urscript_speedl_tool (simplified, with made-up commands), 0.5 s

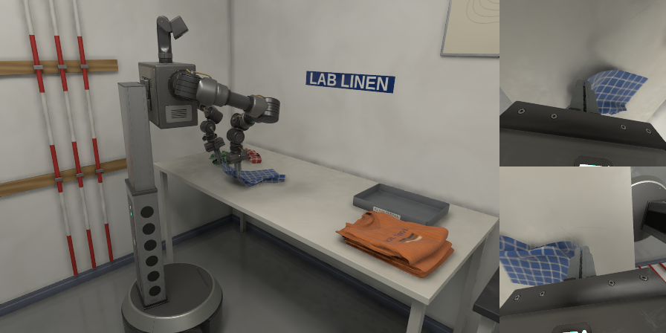R -57 631 1744, 7 99 9, -80 10 -60, 2. L -175 625 1971, 31 95 7, 84 -31 45, 2. Base. Camera 736, 0 32 95, 100 -1 0

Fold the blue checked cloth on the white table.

right: speedl(in_tool([0.002, -0.037, -0.178, -0.01, -0.03, 0.21]), a=5)
right: rq_move(255)
left: speedl(in_tool([-0.013, 0.069, -0.160, 0.28, 0.01, -0.02]), a=5)
left: rq_move(255)
set_base([0.000, 0.000, 0.000])
